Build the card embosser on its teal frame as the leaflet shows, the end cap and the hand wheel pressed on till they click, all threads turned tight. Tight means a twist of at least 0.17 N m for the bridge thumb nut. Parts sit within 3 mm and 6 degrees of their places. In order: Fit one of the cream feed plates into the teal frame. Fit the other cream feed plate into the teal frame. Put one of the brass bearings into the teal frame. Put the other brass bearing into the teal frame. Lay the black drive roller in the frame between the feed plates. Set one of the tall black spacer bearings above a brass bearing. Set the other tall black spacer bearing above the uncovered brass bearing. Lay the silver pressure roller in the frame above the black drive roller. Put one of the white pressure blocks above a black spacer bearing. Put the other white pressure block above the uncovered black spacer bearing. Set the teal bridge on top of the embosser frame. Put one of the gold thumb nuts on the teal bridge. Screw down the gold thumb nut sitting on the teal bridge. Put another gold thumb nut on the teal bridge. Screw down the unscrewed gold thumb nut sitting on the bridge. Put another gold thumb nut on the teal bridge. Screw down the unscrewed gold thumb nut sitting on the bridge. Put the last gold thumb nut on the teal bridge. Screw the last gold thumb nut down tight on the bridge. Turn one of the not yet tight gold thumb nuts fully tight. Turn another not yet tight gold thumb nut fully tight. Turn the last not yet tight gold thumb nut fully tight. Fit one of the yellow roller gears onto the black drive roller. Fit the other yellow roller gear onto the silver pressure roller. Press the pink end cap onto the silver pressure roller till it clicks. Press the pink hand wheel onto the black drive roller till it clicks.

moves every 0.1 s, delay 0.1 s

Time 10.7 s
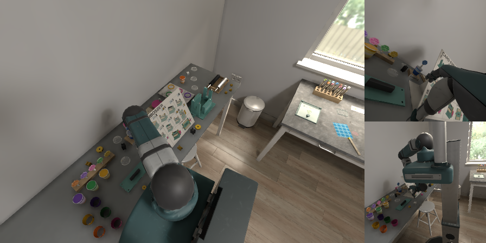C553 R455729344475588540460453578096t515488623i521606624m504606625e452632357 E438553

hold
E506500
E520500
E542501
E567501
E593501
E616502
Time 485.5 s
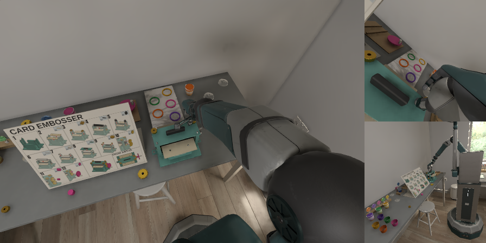C558 R506651347500600500475501597013t517527624i515567625m506543574e534542254 E564558

R513500500500503500500
R516501506499504500500t498499500
R520501503500504500500
R522500498500504500500
R519500500500503500500i500494499
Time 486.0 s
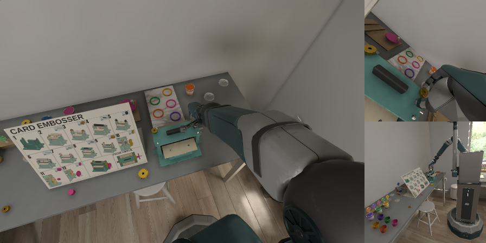C558 R512650345500600500480500598016t515527624i515573626m506543574e536540252 E564558

R507500514i500492499
R497500523i500497500
R491501515500499500500
R487500500500498500500i500501500
R484498494500497500500
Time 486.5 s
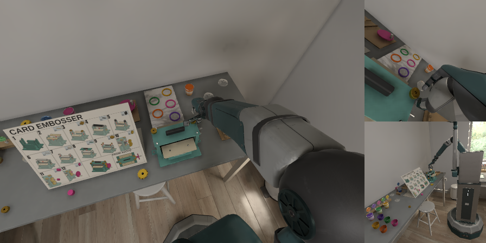C558 R514651351500600500481500598014t513526624i515567625m506543574e536542255 E564558

R481499496500496500500t504500501
R480500501500497500500t506503500
R483500499500497500500t507507500
R494500486t505508499
R505500477t501503500
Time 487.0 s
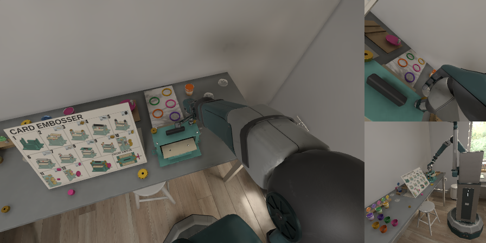C558 R506650350500600500476500597015t516524625i515567625m506543574e533543256 E564558

R511499485501502500500t499500500
R513499499500503500500t498499500
R515500506499504500500
R520500504500504500500
R524500500500504500500
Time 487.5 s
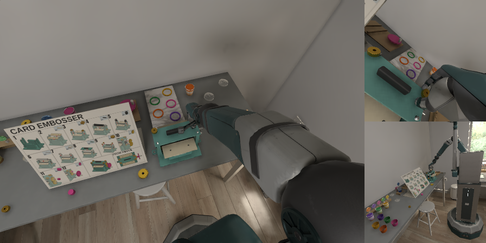C558 R510650345500600500478500598013t516527624i517568625m506543574e536540252 E564558

R521501501500504500500i499494499
R508500514i500493499
R496500523500500500500i500497500
R490501514500498500500i500499500
R488500499500497500500
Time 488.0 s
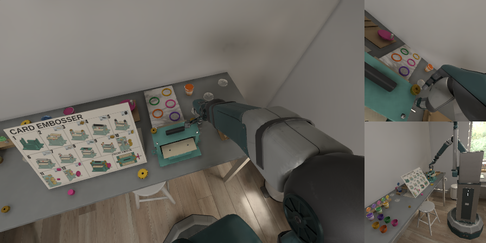C558 R515650350500600500483500598013t516527624i515567625m506543574e537542255 E564558

R484498494500497500500
R483500496500497500500i500501500
R488500499t506503500
Rt506506499
Rt505508499
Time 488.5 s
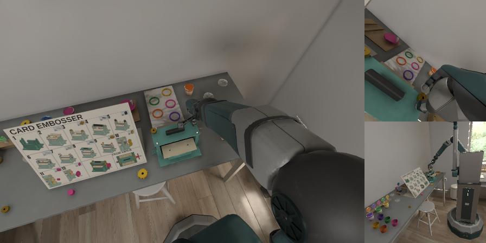C558 R509651349500600500478500598019t513521625i515567625m506543574e534542256 E564558

Rt502507499
R498500501500499500500t501507499
R492500503500498500500t500507499
R489500502t500508499
R497500495
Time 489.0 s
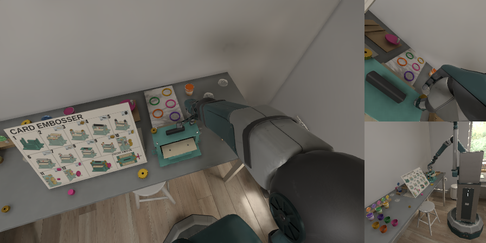C558 R507650350500600500477500597015t517525625i515568625m506543574e534543256 E564558

R507500489t499501500
R514499492501502500500t498497500
R514498499500503500500t498496500
R509496501
R503492501
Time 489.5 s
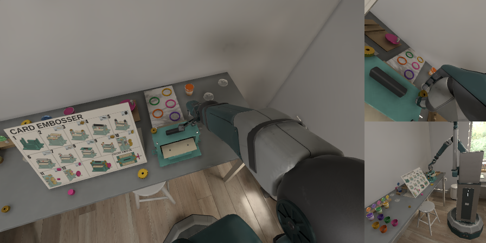C558 R510650348500600500478500598012t516528624i515568625m506543574e535541254 E564558

R501489499
R500489500
R500492500
R500495500
hold
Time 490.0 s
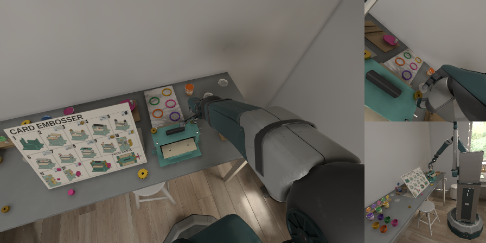C558 R511646348500600500479500598013t515527624i515568625m506543574e536540252 E564558

hold
hold
R513501502500505502500t500494500i500505500
R528502505501511504500
R543502507501516506500
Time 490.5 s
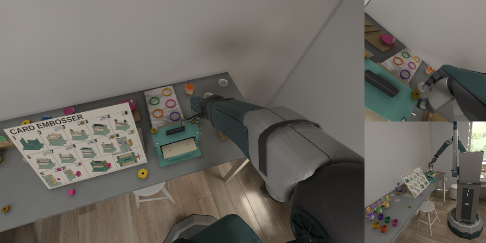C558 R515645348498600500484500599017t515524624i515570625m506543574e537539251 E564558

R552503507501519507500
R557503506501521508500
R559503503502522508500
R560503500502522508500
R560503498502521507500
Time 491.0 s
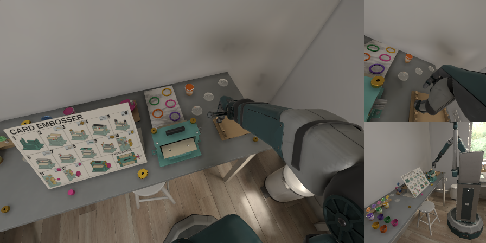C558 R541647351485599506521498598021t515521624i515573625m506543574e545539252 E564558

R560504496503521507500
R559504493503521507500
R559503490504521507500
R559503488504521507500
R556503486504520507500
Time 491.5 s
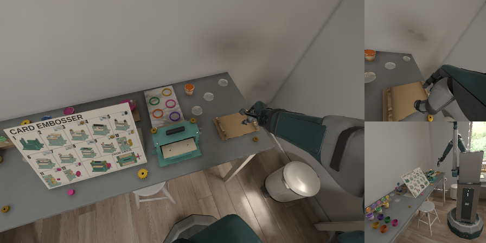C558 R570649349476595519557498582021t515521624i515573625m506543574e554539251 E564558

R552504485504519506500
R540503487503515505500
R527502491502510503500
R514501495
hold
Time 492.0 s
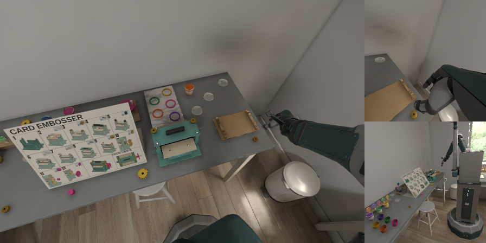C558 R590650343474591531577500564021t515521624i515573625m506543574e561540249 E564558

R502500499
hold
hold
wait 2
R500511499
R499523499
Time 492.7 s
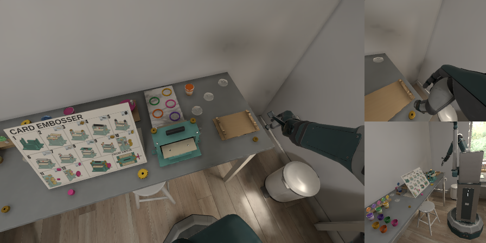C558 R591650343474592531576500564021t515521624i515573625m506543574e562540249 E564558

R499537500
R499546500
R499549499
R499545499
R500533499
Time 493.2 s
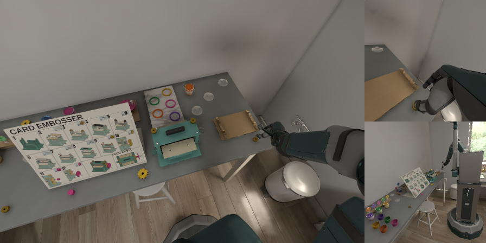C558 R591672343474592530576500565021t515521624i515573625m506543574e566549261 E564558

R500521499
R500510499
hold
hold
hold
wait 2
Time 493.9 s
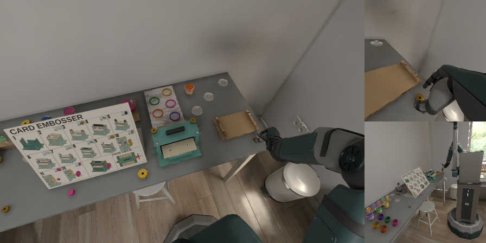C558 R590680343474592531576500565021t515521624i515573625m506543574e569555267 E564558

hold
R500507500
R500515500
R500517500
R500514500
R500508500
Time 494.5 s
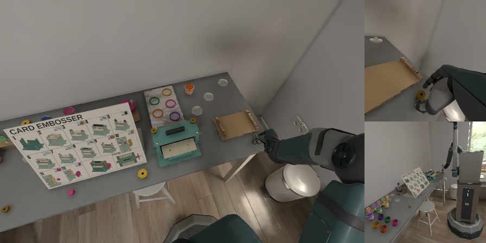C558 R590686343474592531576500565021t515521624i515573625m506543574e570560270 E564558

R500503500
hold
hold
Rt500504500i500495500
hold
Rt500504500i500495500
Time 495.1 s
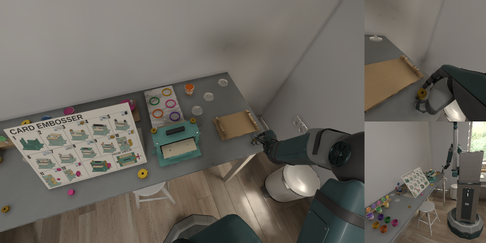C558 R590687343474592531576500565017t515524624i515569625m506543574e570560271 E564558

Rt500503500i500495500
Rt500503500i500495500
Rt500503500i500495500
Rt500503500i500495500
Rt500499500i500498499
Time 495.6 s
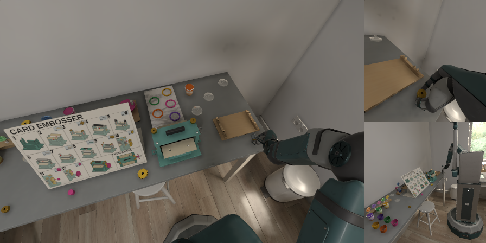C558 R590687343474592531576500565011t515527624i515564626m506543574e570560271 E564558

Rt500504499i501494498m500500499
Rt501510498i502490497m500500497
Rt501514497i502488497
Rm500500497
Rt501513496i502488496m500500497
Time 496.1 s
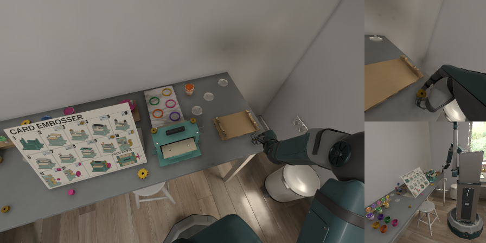C558 R590687343474592531576500565009t515528624i516562625m507543571e570560271 E564558

Rt501513497m500500497
Rm500500497
R500498500
R500487500i501488496m500500497
R500474500
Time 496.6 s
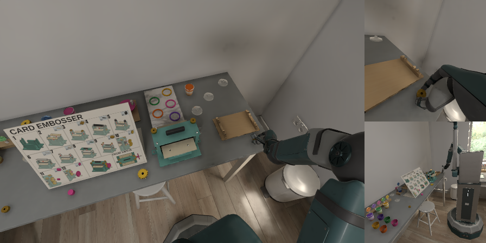C558 R590686343474592531576500565009t515528624i516562625m507543567e570560270 E564558

R500460500m500500497
R498453499
R493450500500499500500
R485452500500497500500m500501499
R474458500500495500500
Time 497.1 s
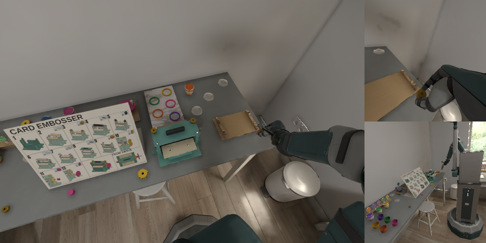C558 R587661343474591531575500566010t515528624i516562625m507544564e563544256 E564558

R464466499500493500500
R456476497499491500500
R452484496499491500500
R449488494500490501500
R448489492500490501500
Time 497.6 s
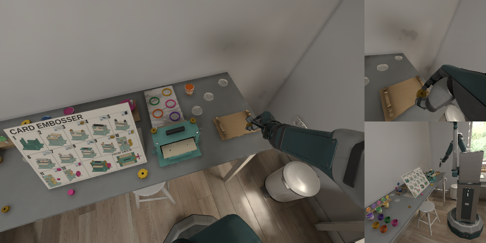C558 R568650341470592526566500575010t515528624i516562625m507544563e555537247 E564558

R449489490500490500500
R450489488500490500500
R450489486500490501500
R450489484500490501500
R452489481500489500500
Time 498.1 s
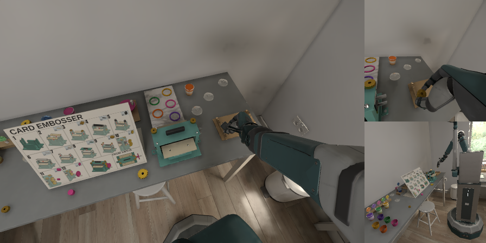C558 R540643333465592520549500587010t515528624i516562625m507544563e546532236 E564558

R456490481500490500500
R466492485500492501500
R476494489499495501500
R487497494499497500500
hold
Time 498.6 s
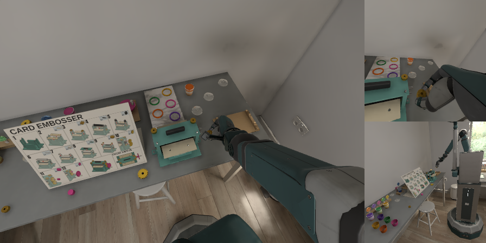C558 R526640326463592515538500592010t515528624i516562625m507544563e543530230 E564558

R498500500
R499500500500500501500
R499500500
hold
hold
hold
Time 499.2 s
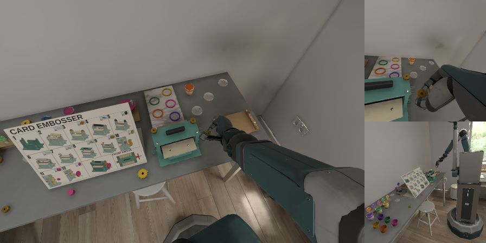C558 R525640326463592515538500593010t515528624i516562625m507544563e543530229 E564558

R493501507500498500500
R485504515500497500500
R480509520500496500500
R479513520500496501500
R485515513
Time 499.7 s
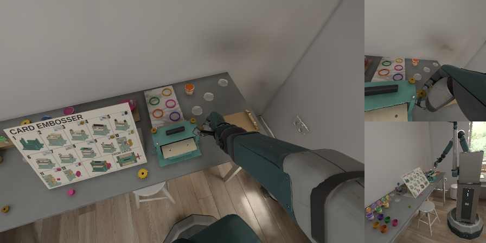C558 R519642332462592513534501594010t515528624i516562625m507544563e541532235 E564558

R493515506t502514496
R498509501
hold
R500500499
hold
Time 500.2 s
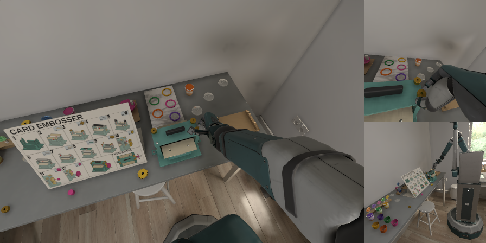C558 R515647335461591513533501595010t516528624i516562625m507544563e539535243 E564558

hold
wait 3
R501502500
R501504499
R501505499
R500505500
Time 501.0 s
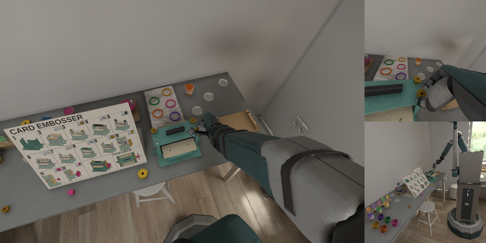C558 R516649335461591513533501594010t516528624i516562625m507544563e539535243 E564558

R500505500
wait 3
Rt501509498i501492498
Rt500503499i500498499
Rt500499500i500501500
Rt500497500i500503500
Ri500502500
hold
Rt500501500i500502500m500500502
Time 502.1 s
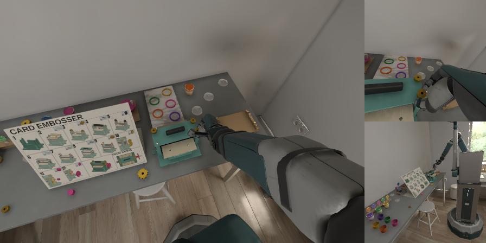C558 R516650335461591513533501594014t516525624i515565625m507544563e539535244 E564558

Rm500499506
Rm500500506
hold
Rm500500502
R500500500500499499500m500500502
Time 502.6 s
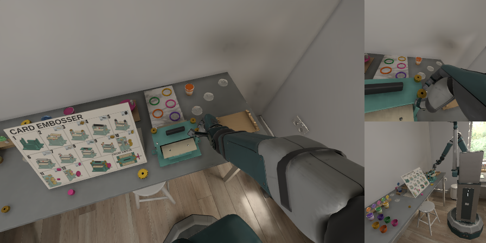C558 R516650335461591513533501594014t516526624i515567625m507544569e539535244 E564558

R500500500500494495500
R499500500500489490500m500500502
R497499501500483485500
R496499501500478482500
R496500500500475480500
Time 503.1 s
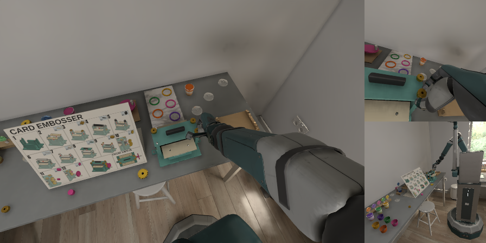C558 R515650335479598506509496600014t516526624i515567625m507544572e538536245 E564558

R496500499500475480500t499500500
R495500500501476482500
R494500499501478484500m499500501
R490500497500483489500m499500502
R486500494500488493500
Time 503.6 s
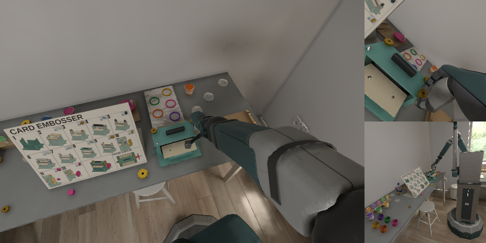C558 R514650335506600503470499595014t515526624i515567625m506544572e537536245 E564558

R489500488500493497500
R496500486m500500501
R505500494500501500500
R510500504500503500500
R514501507500504500500
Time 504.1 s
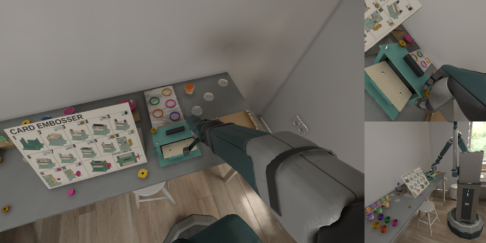C558 R513650331510599504463500593014t515526624i516567625m506543574e536535243 E564558

R518500506500504500500
R521500502500504500500
R519500502500504500500i499494499
R507500513i499493499
R495500522500500500500
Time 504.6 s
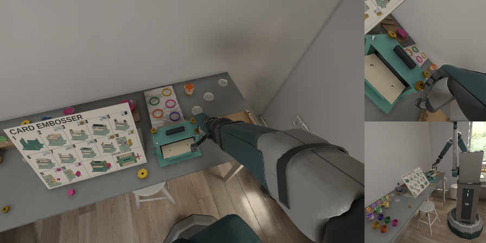C558 R520650334510599504469500595015t515526624i515568625m506543574e538535244 E564558

R489501514500498500500i500499500
R487500499500497500500i500501500
R485499491500496500500
R479499492500496500500t502501500
R478499497500496500500t504503500
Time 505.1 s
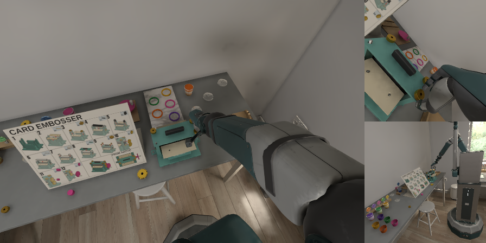C558 R514651337510599504464500593018t511522625i515567625m506543574e536537248 E564558

R483499498500497500500t505507500
R496500487t504508499
R506500477t501504499
R511499485500502500500t499500500
R513500501500503500500
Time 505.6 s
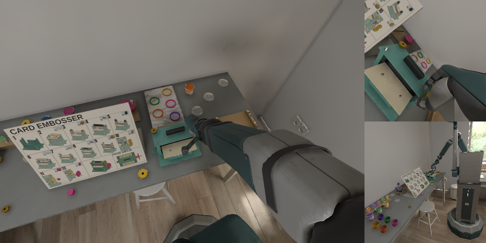C558 R511650331510599504462500592012t517528624i515567625m506543574e536536244 E564558

R515501508500504500500
R519501507500504500500
R521500502500504500500
R518500502500504500500i500494499
R506500513
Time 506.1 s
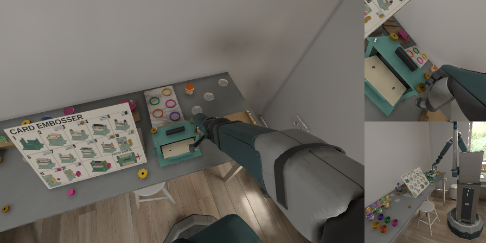C558 R519650333510599504468500595015t515527625i515571626m506544574e538535244 E564558

R495500522500500500500
R489500514500498500500i500499500
R487500499500497500500i500501500
R485499492500496500500
R482500493500496500500t504501500
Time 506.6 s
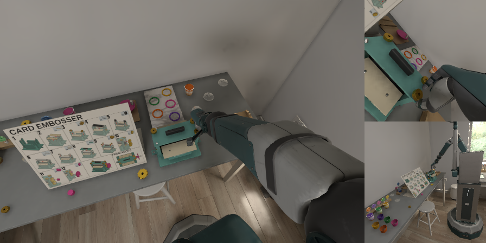C558 R515651338510599503466500594015t511525625i515567625m506543574e537537248 E564558

R481500498500496500500t506503499
R484499498500497500500t507507499
R495499487t505508498
R506500477t501505499
R511499486501502500500t499500500
